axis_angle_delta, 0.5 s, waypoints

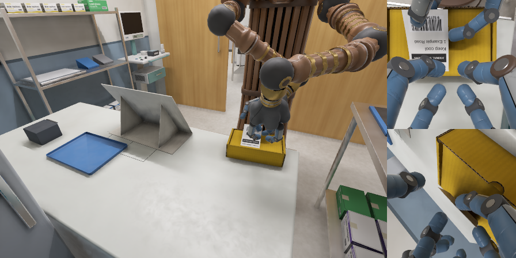R 601 -12 121, 64 -51 -57, 46 85 -26, 100, tips 0 -60 179, 18 4 181, 0 60 179, -22 1 180. L 709 36 151, -44 -2 -90, -67 67 31, 31, tips 0 25 179, 25 0 179, 0 -25 179, -25 0 179. Base. Camera 1375 43 549, -78 -35 -52, -38 92 -4

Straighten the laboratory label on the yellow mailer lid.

right position: -0.4 0.0 -1.0; rotation: -0.14 -0.99 0.04 1.3; gripper: 9.9; thumb: 0.0 0.1 0.0; index: 0.0 0.0 0.0; middle: 0.0 -0.1 0.0; ring: 0.0 0.0 0.0
left position: -3.1 -3.9 -3.4; rotation: -0.10 0.99 -0.08 1.9; gripper: 3.0; thumb: 0.0 0.0 0.0; index: 0.0 0.0 0.0; middle: 0.0 -0.1 0.0; ring: 0.0 0.0 0.0
base: 0.0 0.1 0.0
